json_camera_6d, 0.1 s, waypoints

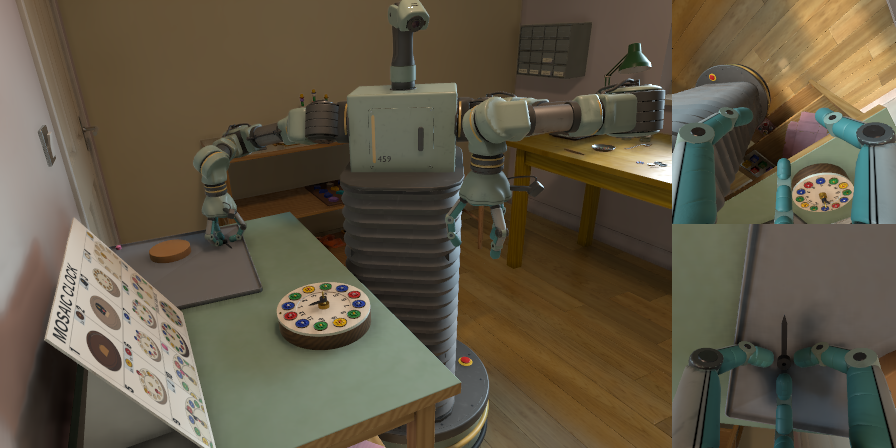R -322 53 1372, 6 92 39, -99 9 -6, 26, tips 0 -21 132, 18 10 132, -18 11 132. L 293 35 950, 6 92 39, 24 37 -90, 80, tips 0 48 147, 42 -24 147, -41 -24 146. Base. Camera 1368, -6 -92 -39
{"right": {"position": [-0.322, 0.053, 1.372], "rotation": [0.088, 0.382, -0.920, -0.994, 0.090, -0.058], "gripper": 0.026, "thumb": [0.000, -0.021, 0.132], "index": [0.018, 0.010, 0.132], "middle": [-0.018, 0.011, 0.132]}, "left": {"position": [0.293, 0.035, 0.950], "rotation": [0.969, -0.148, 0.196, 0.238, 0.368, -0.899], "gripper": 0.080, "thumb": [0.000, 0.048, 0.147], "index": [0.042, -0.024, 0.147], "middle": [-0.041, -0.024, 0.146]}, "base": [0.000, 0.000, 0.000]}

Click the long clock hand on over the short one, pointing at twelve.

{"right": {"position": [-0.322, 0.053, 1.372], "rotation": [0.095, 0.378, -0.921, -0.994, 0.091, -0.065], "gripper": 0.016, "thumb": [0.000, -0.017, 0.132], "index": [0.014, 0.008, 0.132], "middle": [-0.014, 0.008, 0.132]}, "left": {"position": [0.293, 0.035, 0.950], "rotation": [0.970, -0.138, 0.199, 0.237, 0.369, -0.899], "gripper": 0.080, "thumb": [0.000, 0.048, 0.146], "index": [0.041, -0.024, 0.147], "middle": [-0.041, -0.023, 0.146]}, "base": [0.000, 0.000, 0.001]}
